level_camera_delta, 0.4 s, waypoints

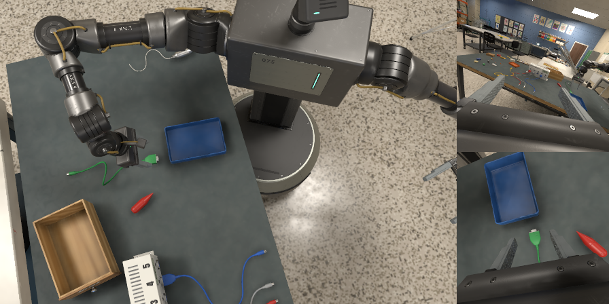R -255 1231 361, 44 90 7, 16 0 -99, 67. L 537 1005 178, -87 7 -49, -49 -9 87, 110. Base. Camera 1320, 0 96 28, 100 0 0

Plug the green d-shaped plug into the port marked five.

R501499500500500501497 L501500500 B500500500
